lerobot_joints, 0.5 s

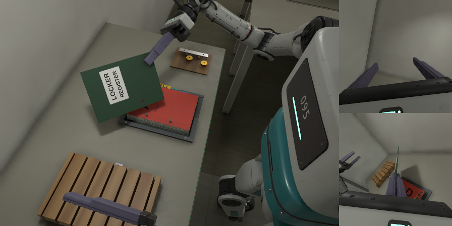R joints 6 45 15 106 -79 74 -3, 492 -268 171, 49 79 -37, 43 -59 -68, 2. L joints 4 23 13 142 -152 58 33, 523 277 297, 99 -16 -4, -13 -89 44, 128. Torso joints 378. Base. Camera 379 325 735, 3 -59 -81, -99 -14 6
{"right_j1.pos": 6.2, "right_j2.pos": 44.7, "right_j3.pos": 14.8, "right_j4.pos": 106.2, "right_j5.pos": -79.1, "right_j6.pos": 73.9, "right_j7.pos": -3.2, "right_grip.pos": 2, "left_j1.pos": 4.3, "left_j2.pos": 23.1, "left_j3.pos": 12.5, "left_j4.pos": 142.1, "left_j5.pos": -151.8, "left_j6.pos": 58.2, "left_j7.pos": 32.8, "left_grip.pos": 100, "t1.pos": 378.1, "forward.pos": 0.0, "left.pos": 0.0, "turn_left.pos": 0.0}

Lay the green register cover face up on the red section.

{"right_j1.pos": -30.9, "right_j2.pos": 22.5, "right_j3.pos": 35.7, "right_j4.pos": 128.7, "right_j5.pos": -80.5, "right_j6.pos": 60.2, "right_j7.pos": 8.1, "right_grip.pos": 0, "left_j1.pos": 4.4, "left_j2.pos": 23.1, "left_j3.pos": 12.5, "left_j4.pos": 142.1, "left_j5.pos": -152.0, "left_j6.pos": 58.3, "left_j7.pos": 32.8, "left_grip.pos": 100, "t1.pos": 377.7, "forward.pos": 0.0, "left.pos": 0.0, "turn_left.pos": 0.0}
